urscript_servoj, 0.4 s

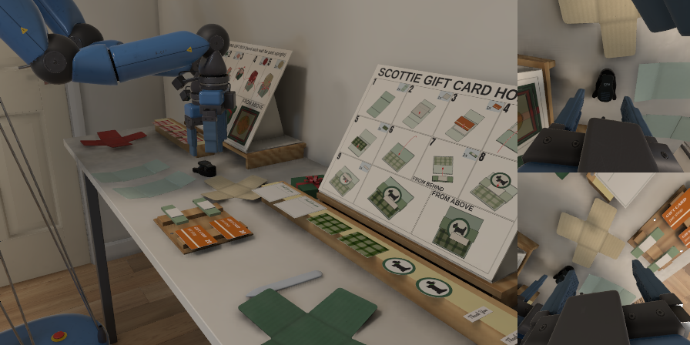R joints -11 29 72 0 -100 27, 596 -112 134, 0 0 -100, -28 -96 0, 94. L joints -19 29 59 0 -88 -49, 576 41 68, 0 0 -100, -93 -36 0, 64. Torso joints 812. Base. Camera 536 -1185 452, 14 93 -35, 99 -15 -1
servoj([-0.1978, 0.5014, 1.2539, -0.0024, -1.7531, 0.4787]) # right
rq_move(0) # right
servoj([-0.3389, 0.5144, 1.0238, 0.0008, -1.5398, -0.8629]) # left
rq_move(81) # left
set_torso([0.812])
set_base([0.000, 0.000, 0.0000])

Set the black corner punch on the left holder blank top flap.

servoj([-0.3403, 0.5176, 1.0057, 0.0021, -1.5247, -0.8529]) # left
set_base([0.000, 0.000, -0.0002])
